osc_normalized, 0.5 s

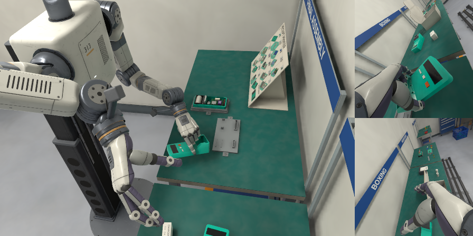R 491 -462 503, 83 4 -56, -11 -97 -23, 96, tips 15 -12 123, 21 106 124, 4 106 125, -13 107 122, -28 104 102. L 419 15 79, 27 -13 -95, -47 85 -25, 50, tips 15 -2 125, 15 -90 126, 6 -44 63, -10 -42 56, -22 -42 51. Camera 618 -739 961, -23 70 -68, 97 22 -9

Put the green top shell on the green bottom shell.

[0.000, 0.000, 0.000, 0.000, 0.000, 0.000, -1.00, 0.000, 0.000, 0.000, 0.000, 0.000, 0.000, 0.000, 0.000, 0.000, 0.000, 0.000, 0.000, 0.000, 0.000, 0.000, 0.012, 0.295, 0.115, -0.153, 0.053, 0.544, 0.28, 0.000, 0.000, 0.000, 0.000, 0.000, 0.000, 0.000, 0.000, 0.000, -0.006, -0.004, -0.004, 0.000, 0.000, 0.000]
